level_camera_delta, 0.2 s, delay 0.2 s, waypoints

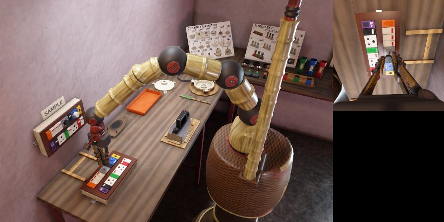R -305 1010 932, 1 100 1, -90 1 43, 23. Base. Camera 1122, 0 61 80, 100 0 0

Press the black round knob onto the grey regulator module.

R493515492499500501489 B500500500
